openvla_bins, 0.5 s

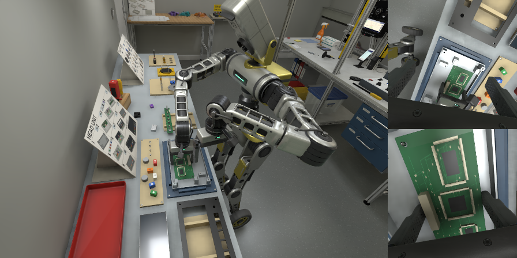R -57 158 1002, -5 77 64, -98 8 -17, 87. L 63 94 752, -5 77 64, -93 20 -31, 110. Base. Camera 1645, 5 -76 -64

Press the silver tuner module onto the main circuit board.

128 127 127 128 128 128 237 128 128 128 128 128 128 255 128 128 128
